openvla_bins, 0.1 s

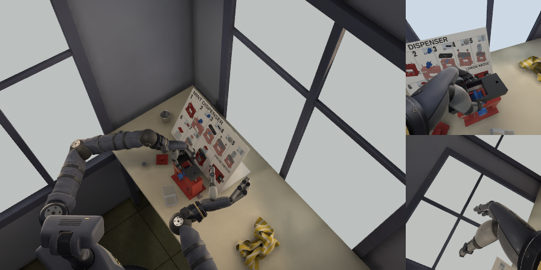R 87 132 1260, 31 -90 30, 95 27 -17, 96, tips 15 -12 123, 21 106 124, 4 106 125, -13 107 122, -28 104 102. L -75 123 1692, 29 81 51, -81 49 -32, 53, tips 16 -14 124, 24 -82 125, 6 -82 125, -10 -43 56, -22 -42 51. Base. Camera 1686, 0 -54 -84

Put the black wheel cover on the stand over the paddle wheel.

128 128 128 128 128 128 255 128 128 128 128 128 128 128 128 128 128 128 128 128 128 128 128 129 129 130 127 127 101 128 128 128 128 128 128 128 128 128 128 128 128 128 128 128 128 128 128
